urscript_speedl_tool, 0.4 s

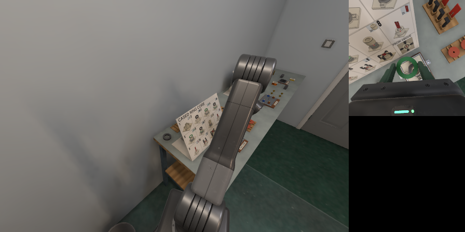R 383 638 677, -15 92 37, 93 0 36, 61. Base. Camera 789, 0 64 77, 100 0 0

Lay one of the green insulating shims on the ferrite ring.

speedl(in_tool([-0.105, 0.078, 0.108, -0.15, -0.01, 0.38]), a=5)
rq_move(141)
set_base([0.000, 0.000, 0.000])
